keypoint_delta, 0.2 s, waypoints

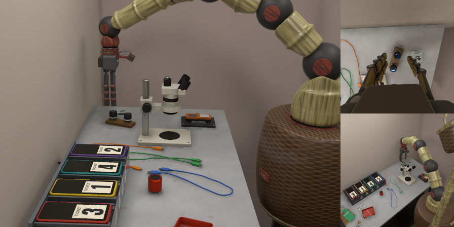R -215 543 1588, 1 100 0, 1 0 100, 66. Camera 651, 1 35 94, 100 -3 0

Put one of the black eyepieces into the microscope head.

R500526500499499495499499504
